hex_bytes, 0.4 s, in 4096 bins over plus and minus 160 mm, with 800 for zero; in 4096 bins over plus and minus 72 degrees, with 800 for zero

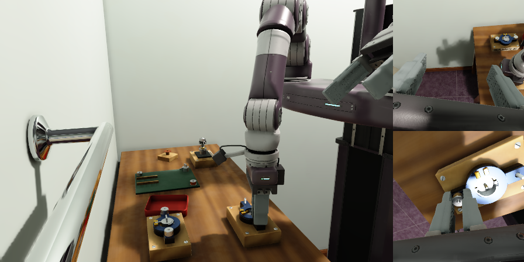R 130 340 575, 0 100 0, 3 0 100, 17. L 222 51 418, -75 63 -19, -6 22 97, 94. Base. Camera 401, -1 25 97, 100 2 0

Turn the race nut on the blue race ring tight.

8008008007FE805897E55800800800800800800000800800800
